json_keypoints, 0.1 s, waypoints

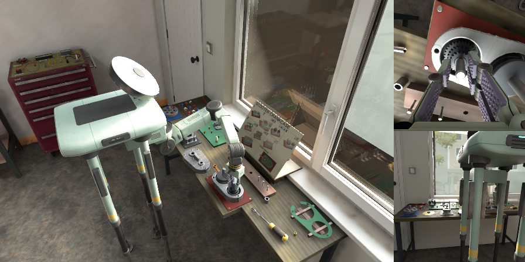R 495 -319 85, 0 0 -100, -34 94 0, 27. Base. Camera -80 -1151 1209, 33 73 -60, 90 -44 -4
{"arm": {"points": [495.2, -319.1, 204.8, 502.9, -341.2, 84.8, 487.2, -297.2, 84.8]}, "base": [0.0, 0.0, 0.000]}

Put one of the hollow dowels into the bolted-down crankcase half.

{"arm": {"points": [495.0, -319.2, 205.0, 503.1, -340.6, 85.0, 487.0, -296.7, 85.1]}, "base": [0.0, -0.4, 0.000]}
